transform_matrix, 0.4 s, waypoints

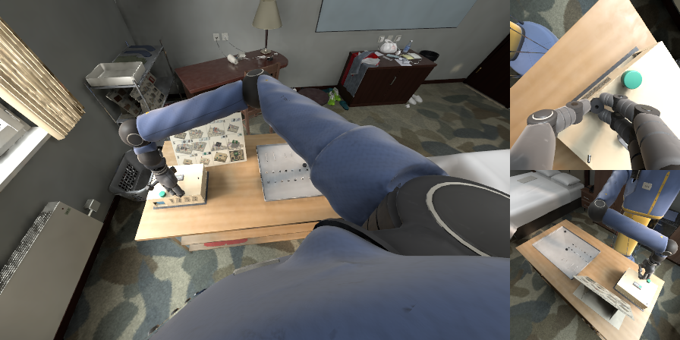R 660 130 920, 0 0 -100, 89 45 0, 12, tips 0 -18 176, 15 16 178, -15 16 178. Base. Head -26 53. Camera 126 -35 1646, 54 -26 -80, -43 -90 0
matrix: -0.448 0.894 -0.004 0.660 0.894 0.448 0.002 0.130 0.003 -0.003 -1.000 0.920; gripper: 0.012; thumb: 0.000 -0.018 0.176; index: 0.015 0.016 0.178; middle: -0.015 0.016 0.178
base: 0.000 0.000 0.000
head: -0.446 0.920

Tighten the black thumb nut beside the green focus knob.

matrix: -0.440 0.898 -0.003 0.660 0.898 0.440 0.003 0.130 0.004 -0.001 -1.000 0.922; gripper: 0.013; thumb: 0.000 -0.020 0.177; index: 0.015 0.018 0.178; middle: -0.015 0.018 0.178
